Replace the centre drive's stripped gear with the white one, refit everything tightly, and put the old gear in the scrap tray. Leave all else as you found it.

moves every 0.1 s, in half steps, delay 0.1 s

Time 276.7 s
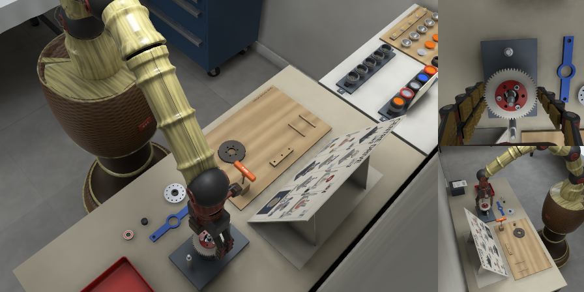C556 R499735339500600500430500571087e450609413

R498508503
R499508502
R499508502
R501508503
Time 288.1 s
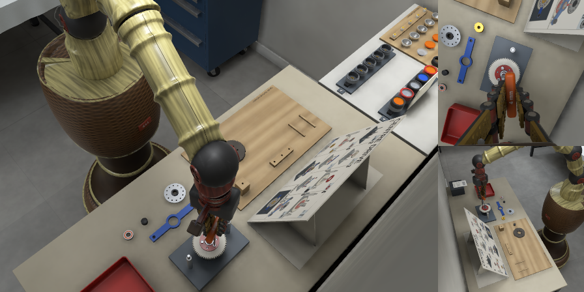C556 R502708336500600500592499461015e447601418

R499498502500590500500
R499498502500614500500
R499498502500616500500
R499498502500618500500
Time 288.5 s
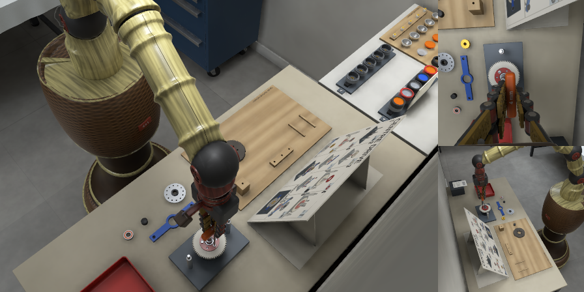C556 R502708336500600500562500421015e447601418

R498498503500618500500
R498498503498616499500
R496498502498616499500
R496498502500616500500
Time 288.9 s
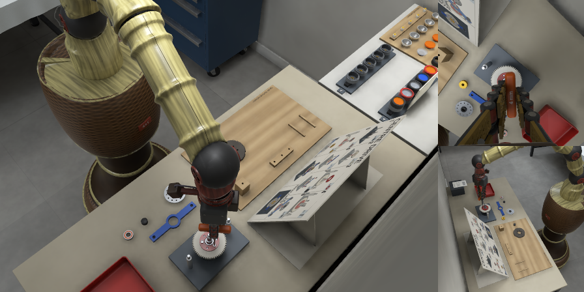C556 R502708336500600500484500401015e448601417

R498498503500618500500
R498498503500618500500
R498498503498616499500
R498498503498616499500
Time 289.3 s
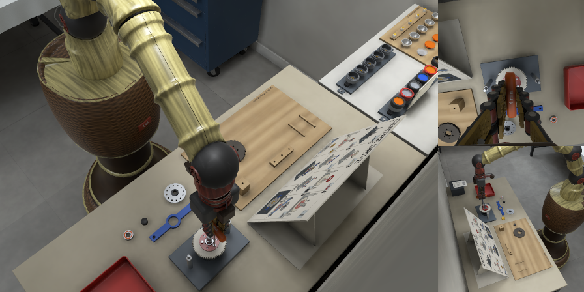C556 R502708336500600500416500445015e447601417

R498498503500616500500
R498498503500616500500
R500498504499616502500
R500498504499618502500
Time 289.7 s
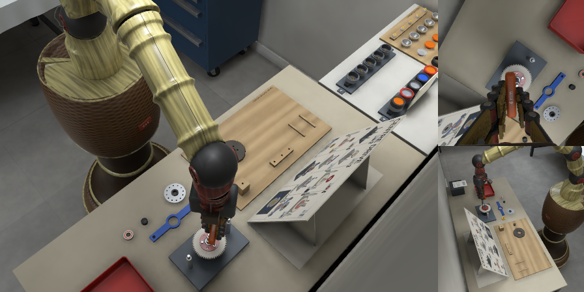C556 R502708336501600501403500524015e447601417

R500498504499618502500
R498498503500616500500
R498498503500616500500
R498498503500618500500
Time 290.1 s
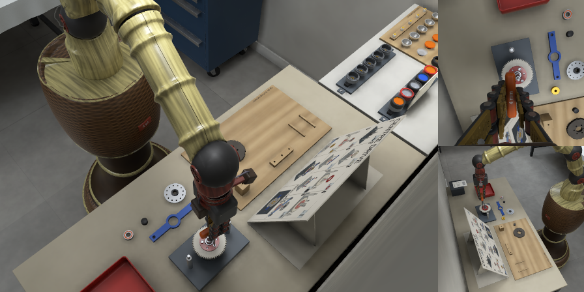C556 R502708337500600500452500588015e447601418

R499498502499618502500
R501498503499616502500
R501498503499608502500
R499498502500570500500
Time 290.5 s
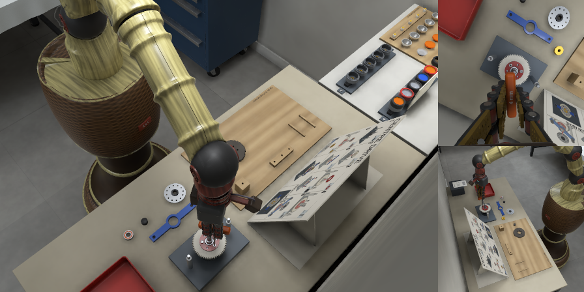C556 R502708336500600500532500595015e447601418

R498498503500530500500
hold
hold
hold
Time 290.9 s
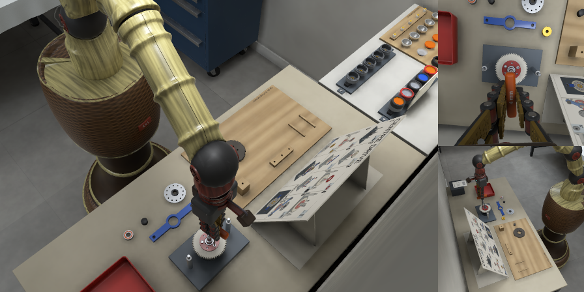C556 R502708337501600500561500580015e447601418

R499490502502488501500
R499484502502474501500
R498484503500438500500
R498490503500404500500
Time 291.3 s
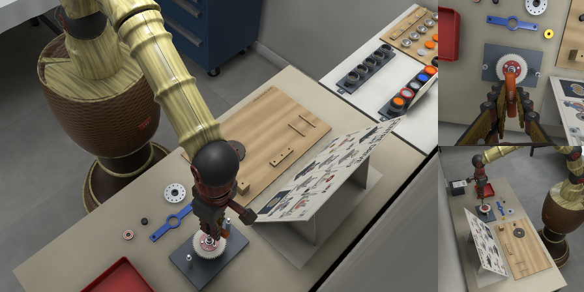C556 R502707336500600501554499584015e447601418

R498494503500384500500
R499496502500382500500
R499496502500382500500
R498496503500382500500
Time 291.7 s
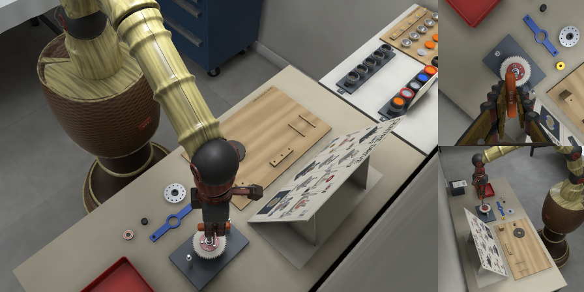C556 R502706336500600500482500598015e447600418

R498496503500380500500
R498496503500380500500
R499496502500380500500
R499496502500380500500
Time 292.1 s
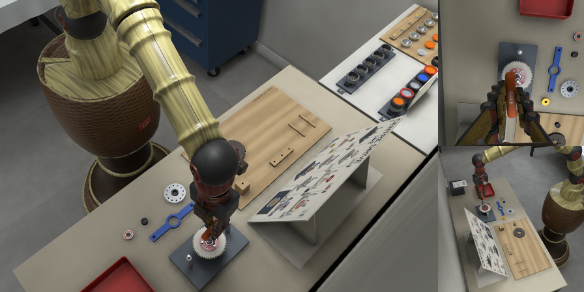C556 R502706336500600500415500552015e447600418

R499498502500380500500
R499498502500380500500
R499498502500380500500
R501496503499382502500
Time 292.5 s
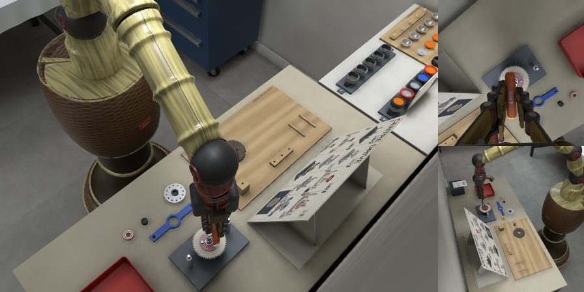C556 R502707336500600500404500471015e447601418

R501496503499382502500
R501496503500380500500
R499496502500380500500
R499496502500380500500
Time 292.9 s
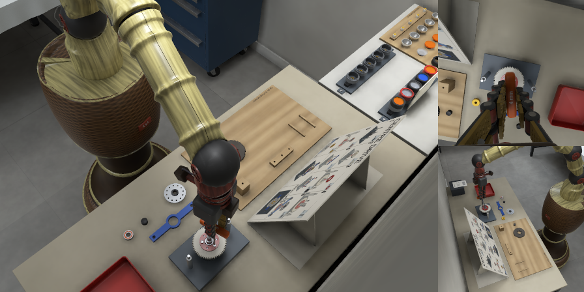C556 R502707336500600500458500409015e447601418

R500496504500380500500
R500496504500380500500
R501496503500380500500
R501496503500380500500
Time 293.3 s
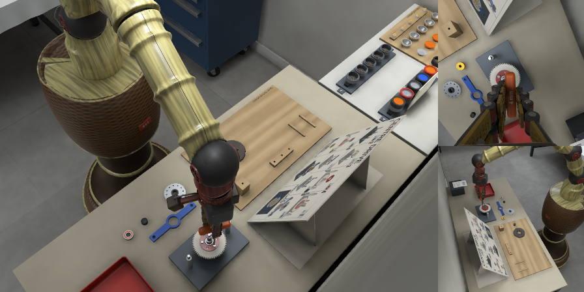C556 R502707336500600500550500413015e447601418

R500498504500380500500
R500498504500386500500
R500496504500410500500
R500496504500440500500
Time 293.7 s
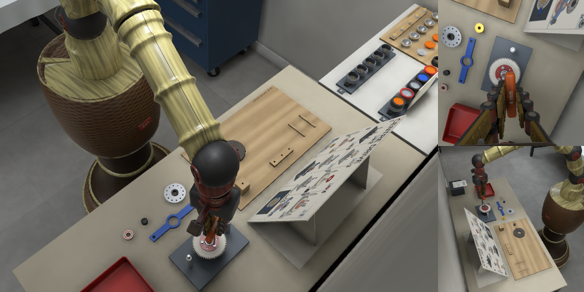C556 R502707336500600500595500469015e447601418

R500502504498470499500
R501506503
R499504502500498500500
hold
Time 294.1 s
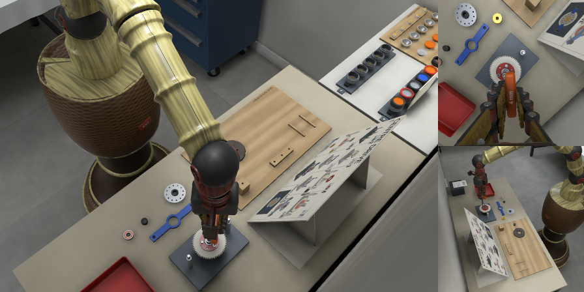C556 R502708336500600500600500496015e447601418

hold
hold
R498498503500550500500
R498498503500600500500
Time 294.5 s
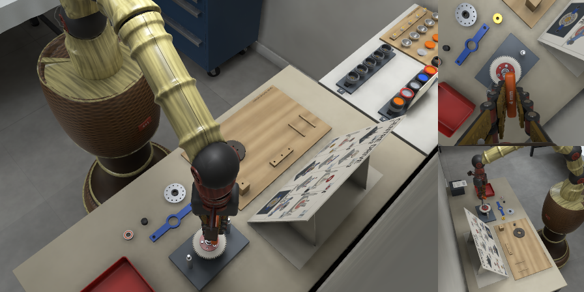C556 R502708336500600500600500497015e448601417

R498498503500624500500
R498498503500624500500
R498498503500626500500
R498498503500626500500
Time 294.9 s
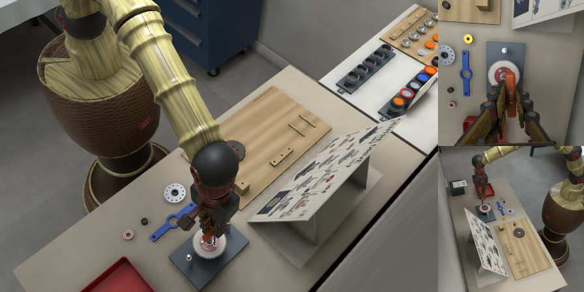C556 R502708336500600500570500428015e447601417

R498498503500626500500
R498498503500626500500
R498498503500626500500
R498498503500624500500
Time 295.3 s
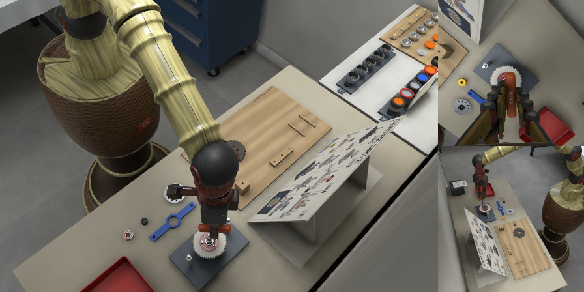C556 R502708336500600500488500401015e447601418

R498498503500624500500
R498498503500626500500
R498498503500626500500
R498498503498626499500
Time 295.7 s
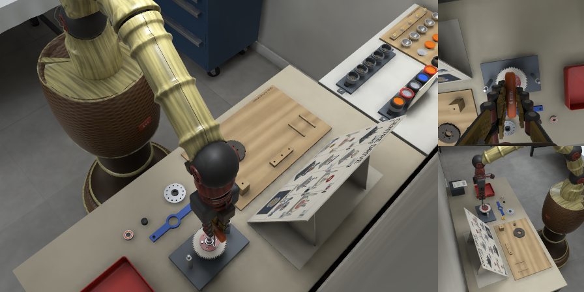C556 R502708336500600500415500447015e447601418

R498498503498626499500
R498498503498626499500
R498498503500624500500
R499498502500624500500
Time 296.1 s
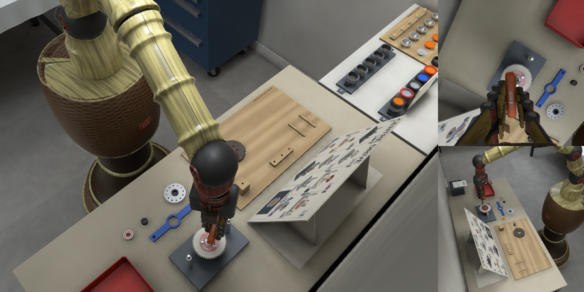C556 R502708337500600500405500532015e447601418

R501498503500626500500
R501498503500626500500
R500498504499626502500
R500498504499626502500
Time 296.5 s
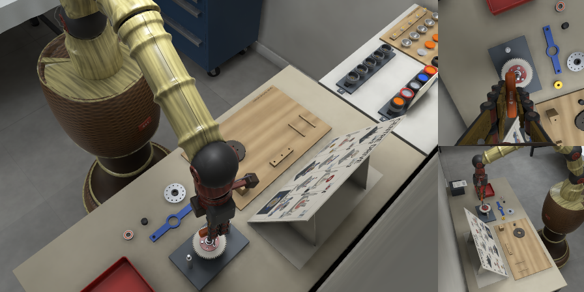C556 R502708336500600500465500594015e447601418

R499498502500626500500
R499498502500616500500
R499498502500576500500
hold
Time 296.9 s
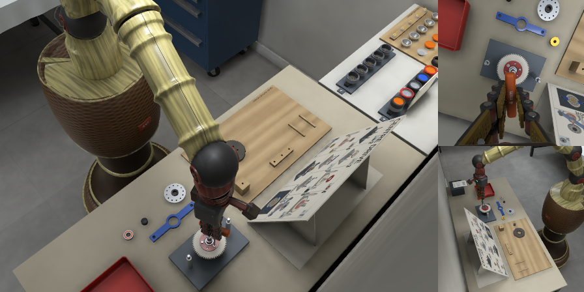C556 R502708336501600500549499587015e447601417

hold
R498498503499500502500
hold
hold
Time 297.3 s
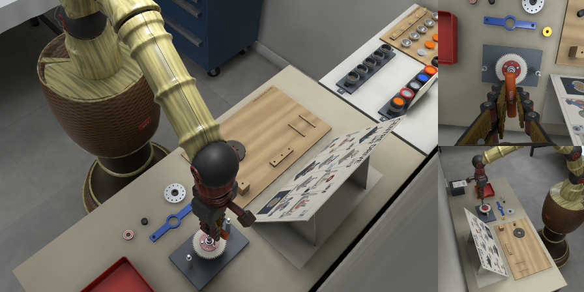C556 R502708336500600500560500580015e447601418

R498490503500490500500
R498484503500474500500
R498482503499438502500
R499490502499402502500
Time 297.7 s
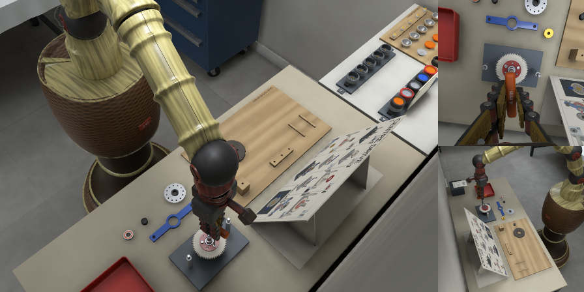C556 R502707337501600500554500584015e447600418

R501496503502384501500
R499498502502382501500
R498496503500382500500
R498496503500380500500
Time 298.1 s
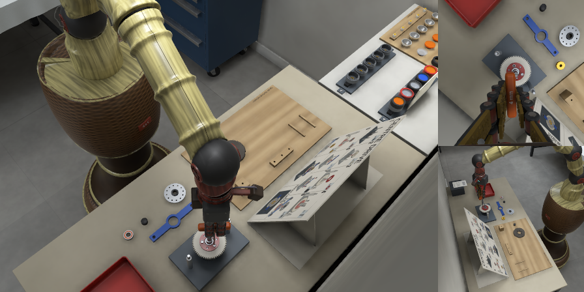C556 R502707336500600500473500596015e447600418

R498494503500380500500
R498496503500380500500
R499496502500380500500
R499498502500380500500
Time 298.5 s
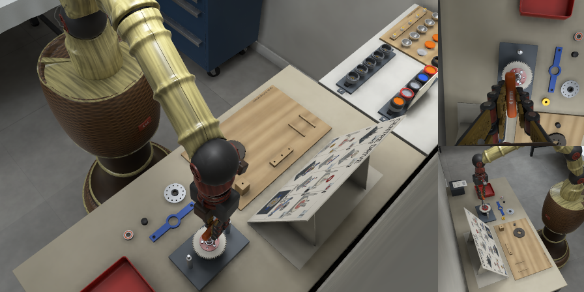C556 R502707337500600500410500543015e447600418

R499496502500380500500
R499498502499382502500
R499496502499382502500
R499496502500380500500
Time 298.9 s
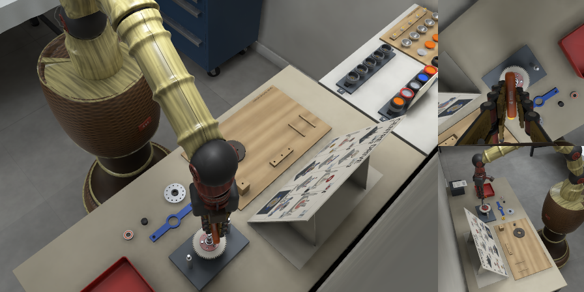C556 R502707336500600500404500471015e447600418

R499496502500380500500
R499498502500380500500
R501498503499380502500
R501496503499380502500
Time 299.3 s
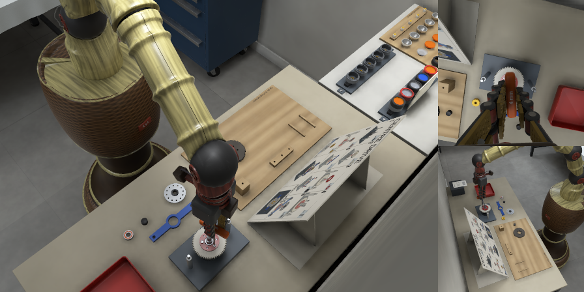C556 R502707336500600500458500409015e447601418

R501496506499380502500
R500496504500380500500
R500496504500380500500
R499496502500382500500
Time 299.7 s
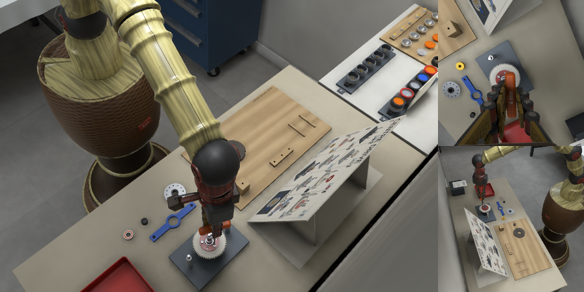C556 R502707336500600500541500409015e447601418

R501496503500382500500
R501496503500386500500
R500496504500408500500
R500498504500440500500
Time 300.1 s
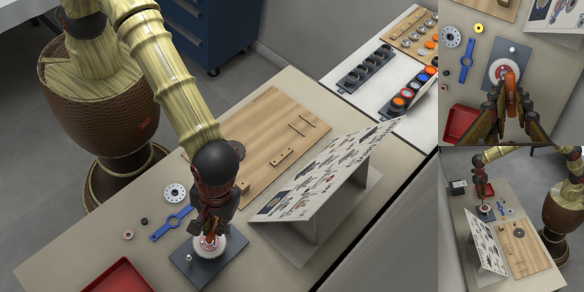C556 R502707336500600500595500468015e447601418

R500502504500470500500
R498506503
R498504503
R498500503500500500500
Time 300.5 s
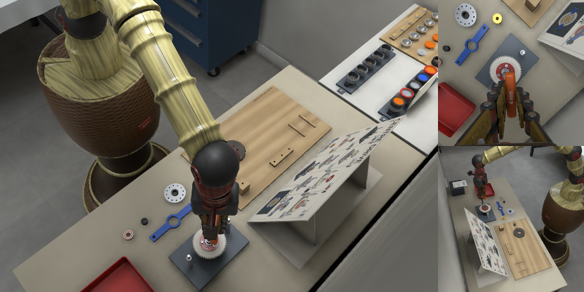C556 R502708336500600500600500496015e448601417

hold
hold
R499498502499550502500
R499498502500598500500
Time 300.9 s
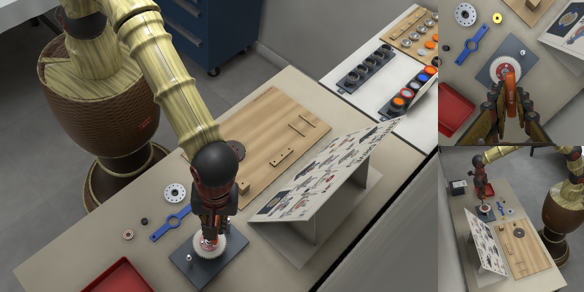C556 R502708336501600500600499494015e447601417

R499498502500624500500
R499498502500626500500
R499498502500626500500
R498498503500626500500
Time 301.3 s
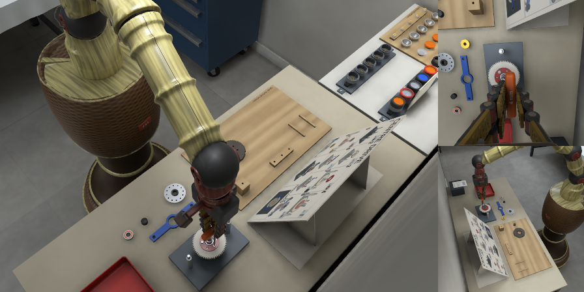C556 R502708336500600500552500414015e448601417

R496498502498626499500
R498498503498624499500
R498498503500624500500
R498498503500626500500
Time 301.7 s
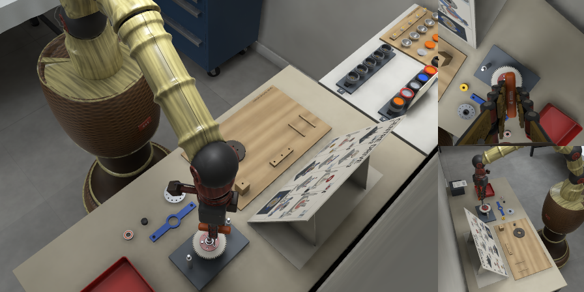C556 R502708336500600500477500403015e447601417

R498498503500626500500
R498498503498626499500
R498498503498626499500
R498498503498626499500
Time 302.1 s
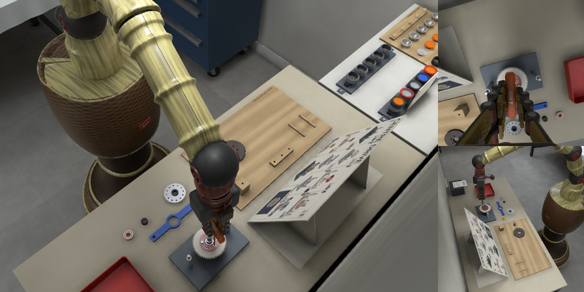C556 R502708336500600500406500467015e447601418

R498498503500624500500
R498498503500624500500
R498498503500626500500
R500498504498626499500
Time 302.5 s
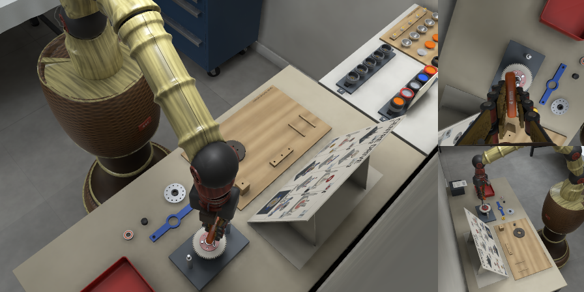C556 R502708336500600500409500542015e447601417

R500498504500626500500
R501498503500626500500
R501498503500626500500
R501498503500624500500
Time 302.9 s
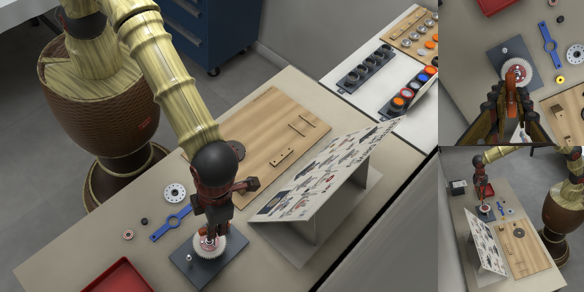C556 R502708337500600500476500597015e447601418

R499498502500624500500
R499498502500618500500
R499498502499578502500
hold
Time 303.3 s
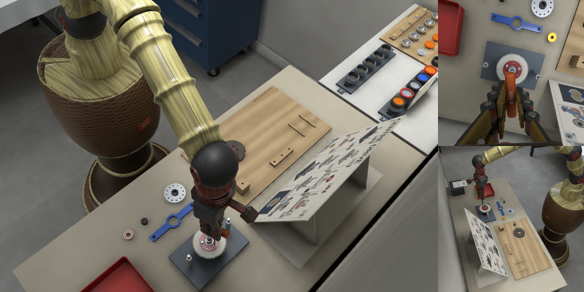C556 R502708336501600500556499583015e447601417

hold
R498498503500500500500
hold
hold
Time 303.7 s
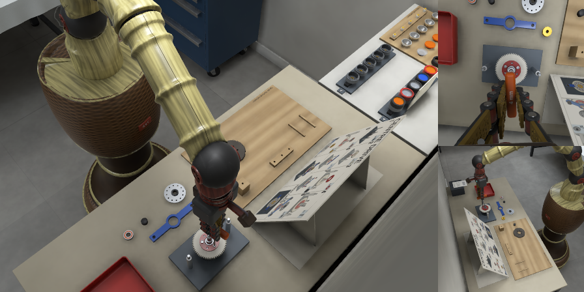C556 R502708336500600500561500579015e448601417

R498490503500488500500
R498484503499474502500
R498482503499438502500
R500490504500404500500
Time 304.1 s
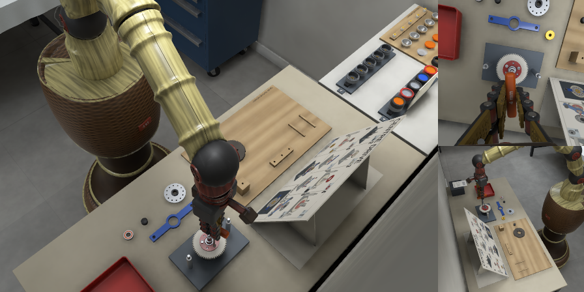C556 R502707336500600500550500586015e447601418

R498496503502384501500
R499498502502380501500
R499496502500380500500
R498496503500382500500
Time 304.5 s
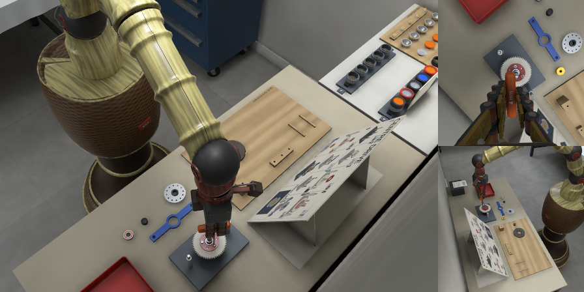C556 R502707336500600500462500593015e447601418

R496496502500382500500
R498496503500380500500
R499496502500380500500
R499496502500380500500
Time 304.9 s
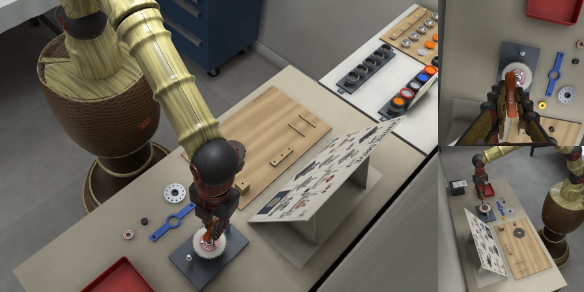C556 R502707336500600500406500533015e447600418

R499496502500380500500
R499498502500380500500
R499496502499380502500
R499496502499382502500
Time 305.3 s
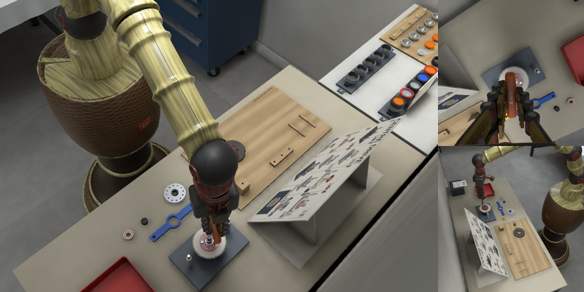C556 R502707336500600500408500461015e447600418

R501496503500382500500
R501498503502380501500
R501498503500380500500
R501496503500380500500
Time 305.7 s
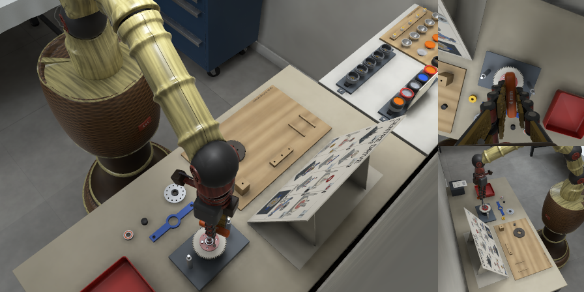C556 R502707336500600500478500402015e447601417

R500496504500380500500
R501496503499380502500
R501496503500380500500
R501496503500380500500
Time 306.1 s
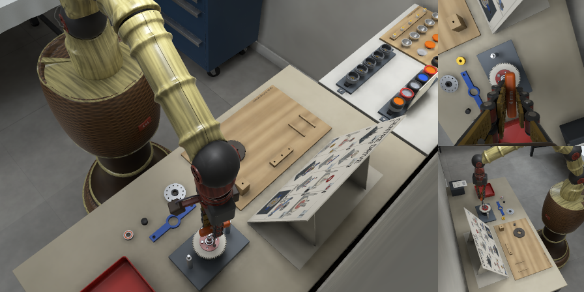C556 R502707336500600500559500419015e448601417

R498496503500380500500
R500496504500386500500
R500496504500410500500
R500498504500440500500
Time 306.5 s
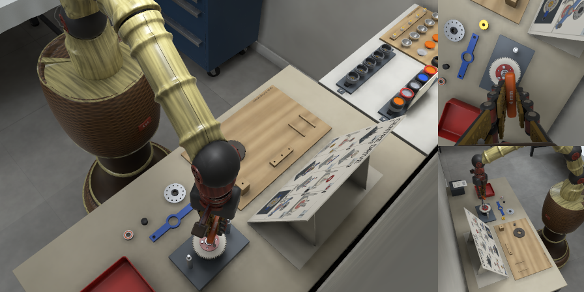C556 R502707336500600500597500477015e448601418

R498504503498470499500
R499506502
R498502503500498500500
hold
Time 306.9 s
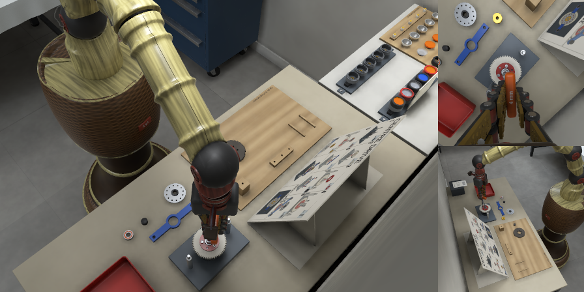C556 R502708336500600500600500496015e447601418

hold
R499498502500550500500
R499500502500600500500
R499500502500624500500
R499500502500624500500
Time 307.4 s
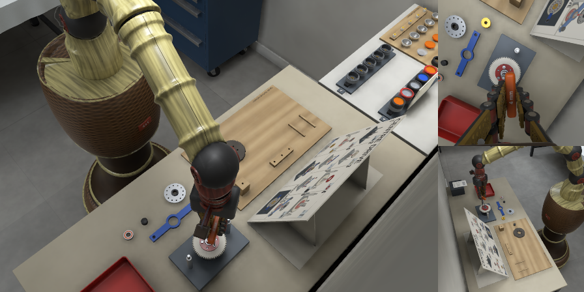C556 R502708336500600500593500464015e448601417

R499500502500626500500
R498500503498626499500
R498500503498626499500
R498500503498626499500
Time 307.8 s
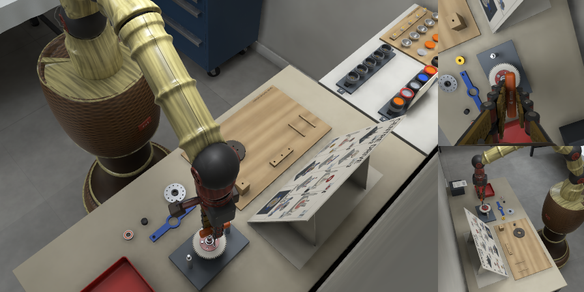C556 R502708336500600500532500405015e448601417

R499498502500626500500
R499498502500626500500
R498498503498626499500
R497498505498626499500
